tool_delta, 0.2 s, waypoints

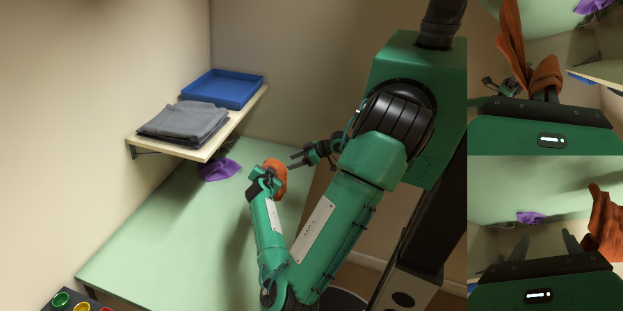R 257 735 1038, -75 62 23, -29 0 -96, 70. L 148 691 914, 27 28 92, -84 -40 36, 4. Base. Camera 953, 1 56 83, 100 -2 0

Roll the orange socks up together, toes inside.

R500500500 L501500500500500502499 B500500500
